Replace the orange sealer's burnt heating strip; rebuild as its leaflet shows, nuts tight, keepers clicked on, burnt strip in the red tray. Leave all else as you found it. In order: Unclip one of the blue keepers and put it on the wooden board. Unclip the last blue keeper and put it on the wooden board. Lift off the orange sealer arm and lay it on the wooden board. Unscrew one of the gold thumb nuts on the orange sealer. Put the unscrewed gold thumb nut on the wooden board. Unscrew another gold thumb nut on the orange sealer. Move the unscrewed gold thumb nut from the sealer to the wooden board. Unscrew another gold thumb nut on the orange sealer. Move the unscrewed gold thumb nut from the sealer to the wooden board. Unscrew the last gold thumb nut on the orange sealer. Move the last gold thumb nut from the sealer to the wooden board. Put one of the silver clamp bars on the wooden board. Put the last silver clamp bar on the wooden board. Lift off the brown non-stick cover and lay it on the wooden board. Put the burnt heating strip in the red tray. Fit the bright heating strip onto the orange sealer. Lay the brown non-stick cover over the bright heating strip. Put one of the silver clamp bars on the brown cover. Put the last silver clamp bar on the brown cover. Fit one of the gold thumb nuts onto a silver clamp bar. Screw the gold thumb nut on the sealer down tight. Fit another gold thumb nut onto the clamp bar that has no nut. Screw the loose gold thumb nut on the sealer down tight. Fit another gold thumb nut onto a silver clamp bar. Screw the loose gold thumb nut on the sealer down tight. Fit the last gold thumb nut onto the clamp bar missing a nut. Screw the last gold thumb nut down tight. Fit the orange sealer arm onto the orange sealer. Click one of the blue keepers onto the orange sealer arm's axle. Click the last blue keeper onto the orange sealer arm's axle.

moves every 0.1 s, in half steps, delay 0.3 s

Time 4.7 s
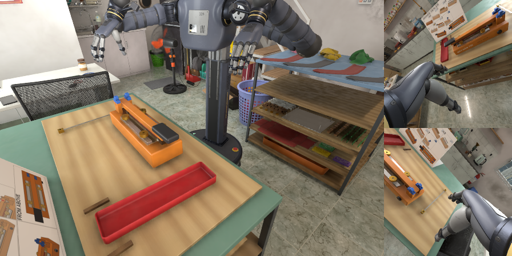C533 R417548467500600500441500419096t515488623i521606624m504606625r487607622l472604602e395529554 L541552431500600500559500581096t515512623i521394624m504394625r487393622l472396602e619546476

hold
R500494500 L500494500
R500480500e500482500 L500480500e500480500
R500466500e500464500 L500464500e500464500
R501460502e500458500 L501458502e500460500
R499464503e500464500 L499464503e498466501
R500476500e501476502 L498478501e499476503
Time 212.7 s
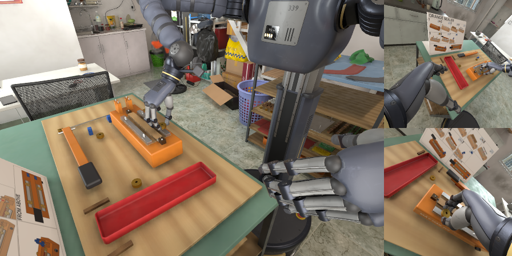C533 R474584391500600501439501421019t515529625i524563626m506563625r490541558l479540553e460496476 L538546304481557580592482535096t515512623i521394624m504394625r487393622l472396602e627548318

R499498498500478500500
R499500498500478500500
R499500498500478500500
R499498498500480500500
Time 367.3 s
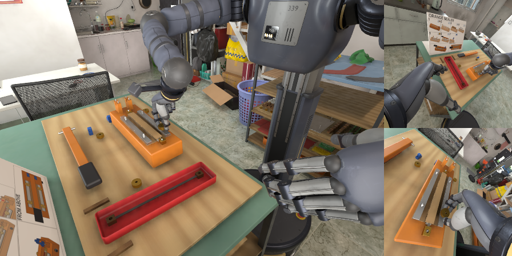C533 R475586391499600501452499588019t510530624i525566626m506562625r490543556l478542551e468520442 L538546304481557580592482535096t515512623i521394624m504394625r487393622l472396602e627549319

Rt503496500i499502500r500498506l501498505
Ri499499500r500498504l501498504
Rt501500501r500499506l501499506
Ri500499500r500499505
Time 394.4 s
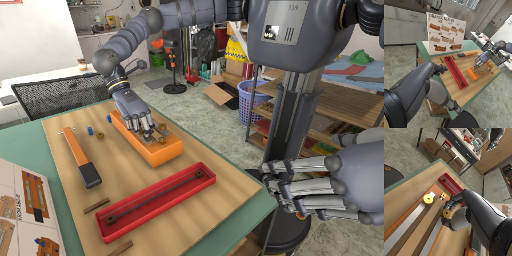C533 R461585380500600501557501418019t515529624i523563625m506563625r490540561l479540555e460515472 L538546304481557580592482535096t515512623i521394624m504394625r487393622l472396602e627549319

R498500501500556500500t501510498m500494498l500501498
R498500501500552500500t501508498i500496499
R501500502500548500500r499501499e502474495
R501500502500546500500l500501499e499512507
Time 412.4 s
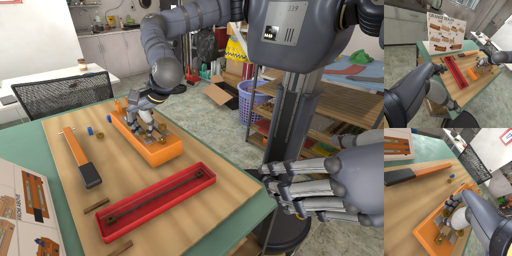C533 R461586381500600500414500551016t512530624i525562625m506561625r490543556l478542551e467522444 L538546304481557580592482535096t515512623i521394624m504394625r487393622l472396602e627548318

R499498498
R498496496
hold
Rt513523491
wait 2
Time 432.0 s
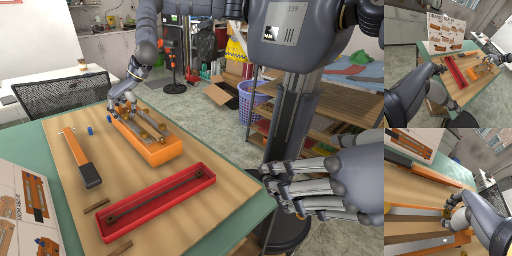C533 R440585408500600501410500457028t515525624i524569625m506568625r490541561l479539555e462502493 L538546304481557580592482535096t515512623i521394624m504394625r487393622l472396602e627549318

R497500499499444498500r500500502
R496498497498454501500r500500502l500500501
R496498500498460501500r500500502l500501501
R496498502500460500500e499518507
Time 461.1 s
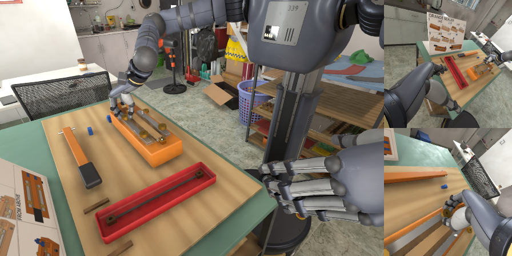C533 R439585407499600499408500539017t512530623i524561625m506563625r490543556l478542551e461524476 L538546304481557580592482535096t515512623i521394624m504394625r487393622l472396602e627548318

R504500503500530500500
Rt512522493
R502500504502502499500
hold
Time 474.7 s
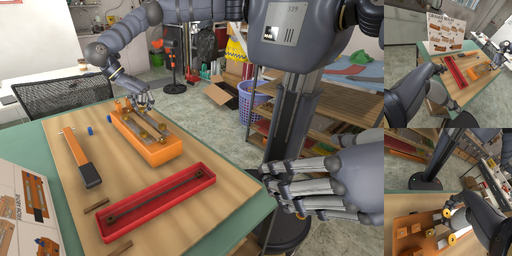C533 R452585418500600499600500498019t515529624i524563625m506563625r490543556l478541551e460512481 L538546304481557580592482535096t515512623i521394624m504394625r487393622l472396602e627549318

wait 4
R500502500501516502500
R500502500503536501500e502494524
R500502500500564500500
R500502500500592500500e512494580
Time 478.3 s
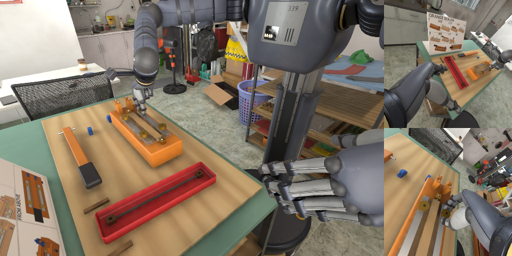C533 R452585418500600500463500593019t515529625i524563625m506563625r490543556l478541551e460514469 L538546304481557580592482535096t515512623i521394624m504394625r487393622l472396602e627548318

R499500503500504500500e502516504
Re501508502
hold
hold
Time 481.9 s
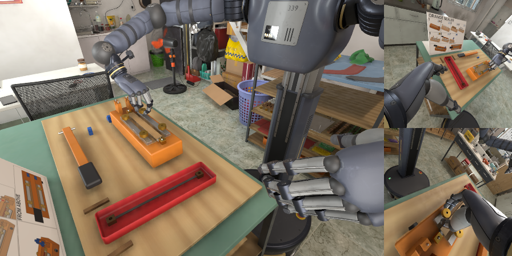C533 R452585418501600499597499474029t515525625i524569626m507569625r490540566l479539560e461516486 L538546304481557580592482535096t515512623i521394624m504394625r487393622l472396602e627548319

hold
R500500500501500502500
hold
Rt500507499i500494499m500495500
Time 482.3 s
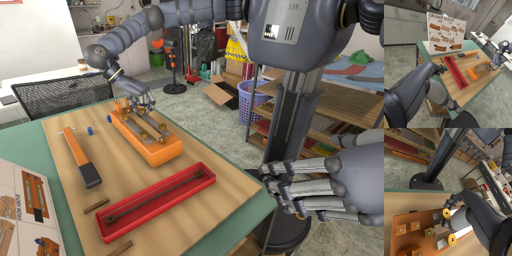C533 R452585418501600500600499502029t515525625i524569626m507569625r490540566l479539560e460516480 L538546304481557580592482535096t515512623i521394624m504394625r487393622l472396602e627548319

hold
R500500500500502500500i500494500m500495500
R501500502500504500500t500499500i500501500m500495500
R501500502500510500500t500504499i499499499m500499499
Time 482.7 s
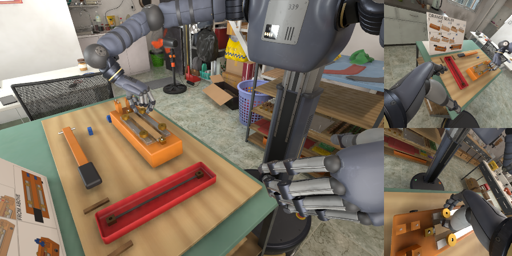C533 R452585418500600500600500502023t515528625i524566625m507566625r490540566l479539560e460516480 L538546304481557580592482535096t515512623i521394624m504394625r487393622l472396602e627548319

R500500500500522500500t501509498i499497499m499497499r500500498l500501498
R500500500500542500500t501512497i499496499m499497498r500500497l501500497e502494538
R500500500500572500500t501509498r500500497l501500497
R500500500500594500500t501510497m500496498r500500497l501501497
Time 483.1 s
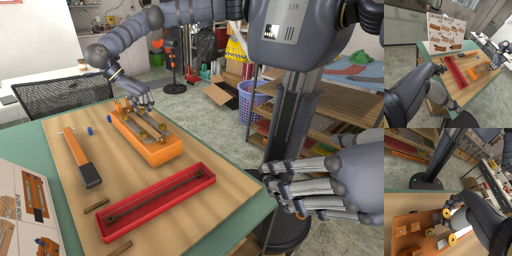C533 R452585418500600500600500495021t515528624i524564625m507564625r490540566l479539560e460517483 L538546304481557580592482535096t515512623i521394624m504394625r487393622l472396602e627548319

R501500502498602501500r500500497l501500498e521488593
R501500502498602501500i499496499r500500497l500500498
R500500500500596500500t502511497i499495499m500494498r500501497l500500498
R500500500500590500500t502512497i499494499l500500498e521478555
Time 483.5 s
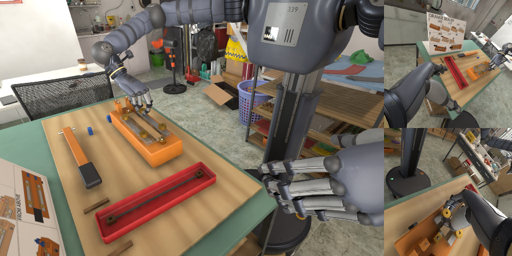C533 R452585418500600501581500441019t515529624i524564625m506564625r490540562l479540556e463515499 L538546304481557580592482535096t515512623i521394624m504394625r487393622l472396602e627549318

R500500500501578502500r500501498l500501498
R500500500498566501500r500501498l500501498
R500500500498558501500
R500500500500558500500
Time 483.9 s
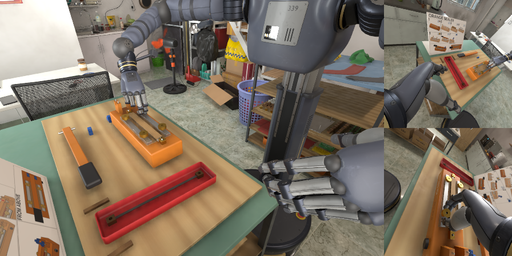C533 R452585418500600501522501403019t514530624i523564625m506564625r490541558l479540553e468510512 L538546304481557580592482535096t515512623i521394624m504394625r487393622l472396602e627548319

R500500500502558499500r499501499l500501499
R500500500500560500500
R500500500500562500500
R498500501500570500500
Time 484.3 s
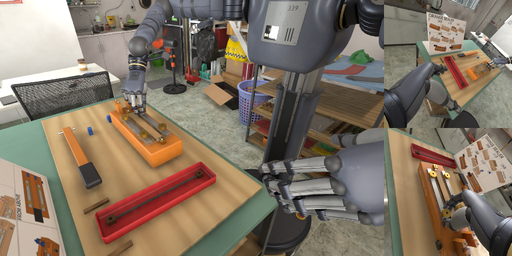C533 R452585418500600500477501403019t514529624i523563625m506564625r490542557l478541552e470509515 L538546304481557580592482535096t515512623i521394624m504394625r487393622l472396602e627549319

R497500499501580502500
R499500498501588502500
R497500499500598500500
R497500499500604500500e470520416
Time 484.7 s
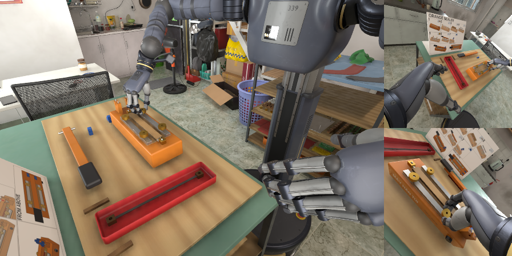C533 R452585418501600500433501426019t514530624i523563625m506564625r490542556l478542551e468513513 L538546304481557580592482535096t515512623i521394624m504394625r487393622l472396602e627549319

R497500499503604501500
R497500499503604501500
R498500501502606499500t503513496r500501500e488522406
R500500500502604499500e492506409
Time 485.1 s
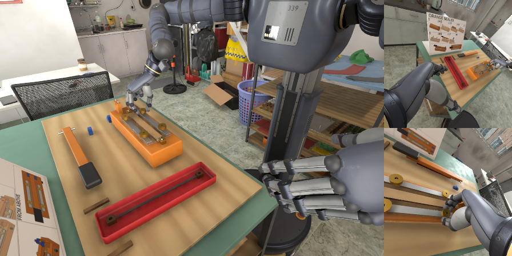C533 R452585418500600499400500491019t514529624i523563625m506564625r489542556l478542551e463518496 L538546304481557580592482535096t515512623i521394624m504394625r487393622l472396602e627549318

R500500500504604498500e493482415
R500500500502598499500e495466428
R500498500502584499500e498470446
R500498500501572497500
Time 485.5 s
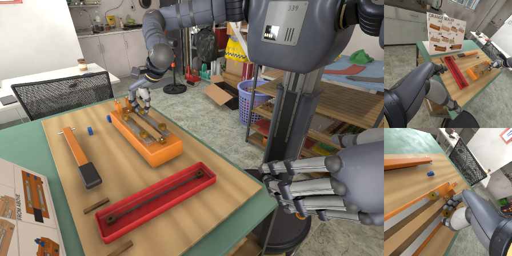C533 R452585418500600499424500565019t515529624i523563625m506564625r490543556l478542551e460519477 L538546304481557580592482535096t515512623i521394624m504394625r487393622l472396602e627549319

R498498501501556497500e505528484
R498500501501530497500
hold
hold
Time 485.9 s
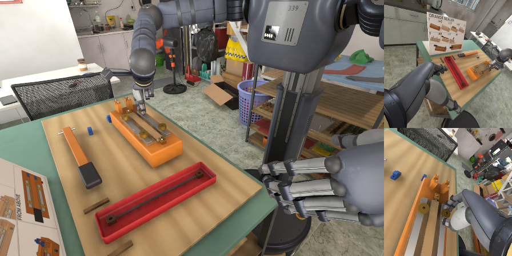C533 R452585418500600500474500597019t515529624i523563625m506564625r490543556l478542551e461519469 L538546304481557580592482535096t515512623i521394624m504394625r487393622l472396602e627549319

R500498500500496500500t502508498i500497499m500497499
R500498500498486501500t500501500i500499500m500499500
R498498501498452501500t500499500i500501500m500501500e496480514
R498498501500416500500t500498500i500502500m500503500
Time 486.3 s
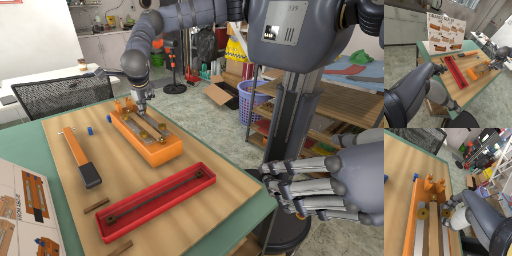C533 R452585418501600500482500598019t515529624i523563625m506564625r490543556l478542551e461520469 L538546304481557580592482535096t515512623i521394624m504394625r487393622l472396602e627548319

R501500502500400500500t500498500i500503500m500504500
R501500502500396500500e496468556
R501500502500396500500m500501500
R503500501500398500500i500502500r500499502l500499502
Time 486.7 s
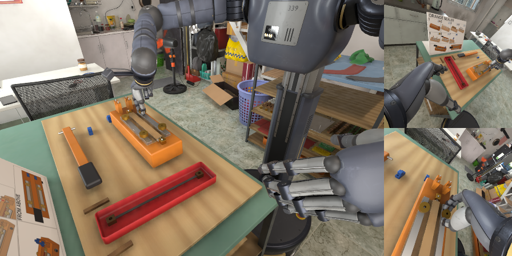C533 R452585418500600500440500580024t515526624i524565625m506566625r490543556l478542551e460515475 L538546304481557580592482535096t515512623i521394624m504394625r487393622l472396602e627549319

R503500501499398498500e511478587
R500500500499396498500r500499504l501499504
R500500500500396500500i500501500r500499504l501499504
R501500502497398499500m500501500r500500504e527488588
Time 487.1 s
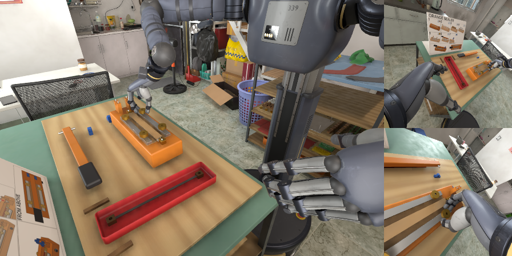C533 R452585418500600500401500514027t515525624i524567625m506568625r490542557l478541552e461509491 L538546304481557580592482535096t515512623i521394624m504394625r487393622l472396602e627549319

R498498501497406499500r500501503l500500503
R498500501499414498500r500500502l500500502
R498502501499426498500r500500502l500500502
R496500500497440499500
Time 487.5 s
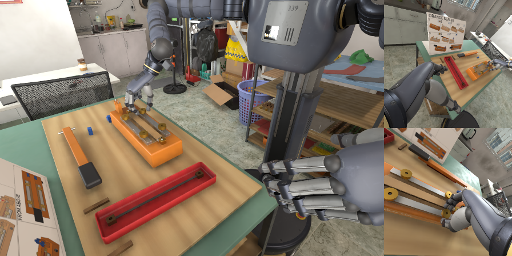C533 R453585418500600501421501439028t515525624i524568625m506568625r490542562l478540556e467506509 L538546304481557580592482535096t515512623i521394624m504394625r487393622l472396602e627548319

R497498499497448499500r500499501e502478499
R498498501499452498500r500499501
R497498499500452500500l501499501e498500496
R497500499500450500500r500499501e498524501
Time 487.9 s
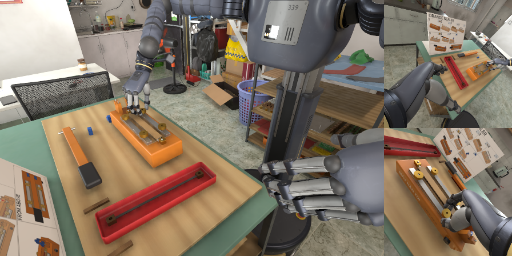C533 R452585418500600501463501407028t515525624i524569626m506569625r490542564l478540558e468503513 L538546304481557580592482535096t515512623i521394624m504394625r487393622l472396602e627548319

R499502503500448500500
R501500502500448500500e496532493 Le499500498
R502500499500440500500e494544485 Le499502498
R500500500499422498500
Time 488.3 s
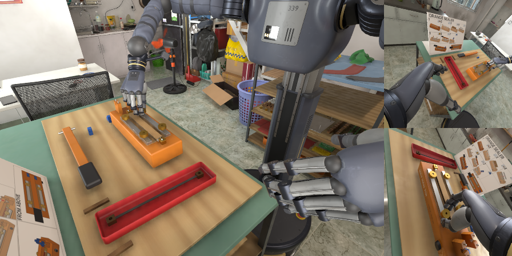C533 R452585418500600501499501400028t515525624i524569626m506569625r490540566l479539559e468505512 L538546304481557580592482535096t515512623i521394624m504394625r487393622l472396602e627548319

R500500500499406498500
R501500497500398500500
R501500497500396500500
R500500500500396500500
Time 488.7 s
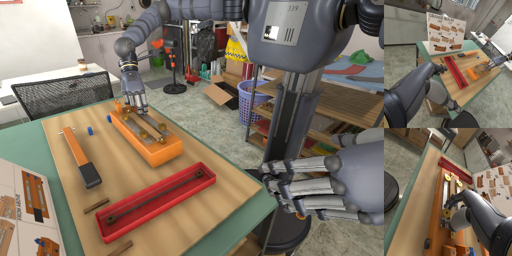C533 R452585418500600500550500413028t515525624i524569626m506569625r490540566l479539560e465513504 L538546304481557580592482535096t515512623i521394624m504394625r487393622l472396602e627548318

R500500500500404500500e485504410
R500502500501430502500
R498500501502458504500
R499500503503480501500
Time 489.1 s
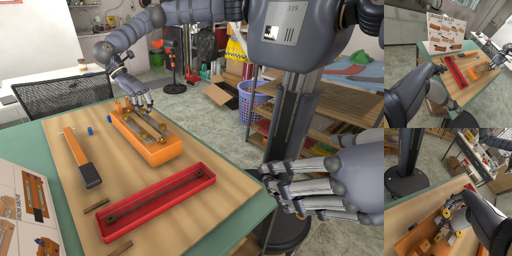C533 R452585418501600499596499474028t515525624i524569626m506569625r490540566l479539560e461516486 L538546304481557580592482535096t515512623i521394624m504394625r487393622l472396602e627548318

R498500501
hold
hold
Rt500505500i500495500m500495500
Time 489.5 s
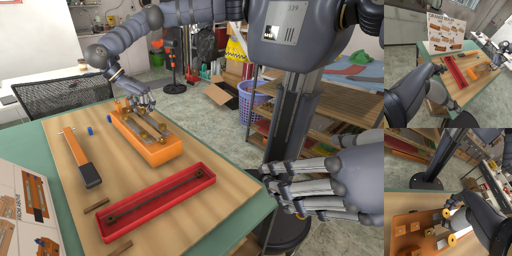C533 R452585418501600500600499502028t515525624i524569626m506569625r490540566l479539560e460516480 L538546304481557580592482535096t515512623i521394624m504394625r487393622l472396602e627548319

hold
R500500500500502500500t500505500i500494500m500495500
R500500500500508500500t500499500i500499500
R500500500500520500500t500505499i500497499m500498499
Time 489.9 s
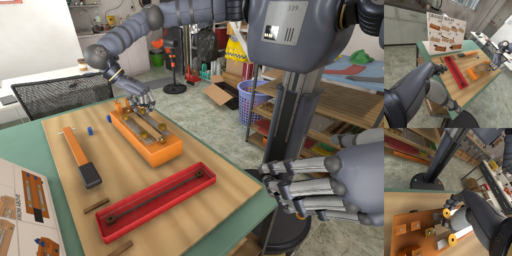C533 R452585418501600500600499501022t515528624i524565626m506565625r490540566l479539560e460516480 L538546304481557580592482535096t515512623i521394624m504394625r487393622l472396602e627548319

R501500502500536500500t501510497i499495498m500496498r500500497l500500498
R498500501499566503500t502514496i499493498m500495498l501500497e506490562
R500500500501592502500r500500497
R501498502500602500500i499492498m500495498r500500497l501501497
